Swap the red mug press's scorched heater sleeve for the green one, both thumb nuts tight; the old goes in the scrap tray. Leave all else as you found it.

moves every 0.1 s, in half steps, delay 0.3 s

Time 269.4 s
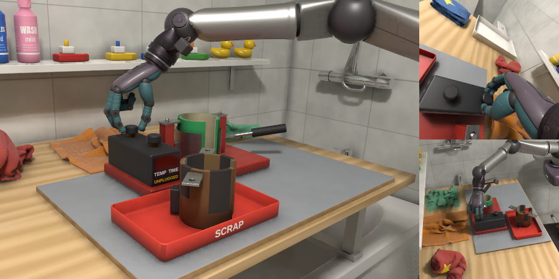C515 R461550453500600500407500464027t515526624i523568625m506568625r490540566l478539559e574490459

R504470500m500492497r500500497l500500498
R504442500500496500500r500500497l500500498
R508422502500486500500r500500497l500500498e494488488
R526430505500460500500e494506494
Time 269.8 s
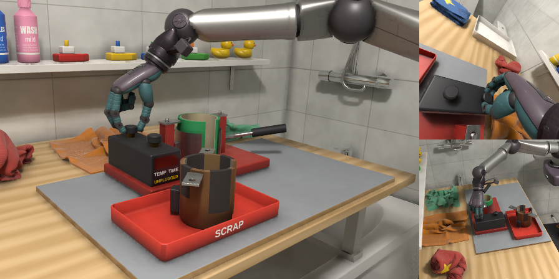C515 R461550453500600500407500464022t515529624i523566625m506566625r490540563l479540556e574490459

R552452513500432500500r500501497l500501498e494526502
R583480522500408500500
R601496528498400500500
R589502524498414500500r499501499l500501498
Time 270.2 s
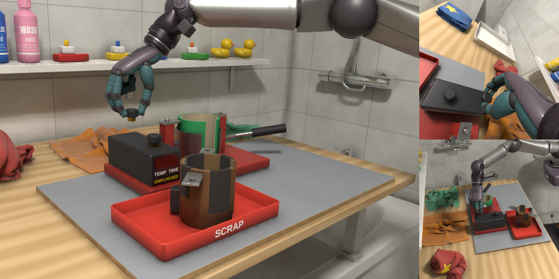C515 R462540454500600500410500456022t515529624i524566625m506566625r490540559l479540554e574488458

R562504515498438500500
R532502505498464500500
Rr500501499
R508500500
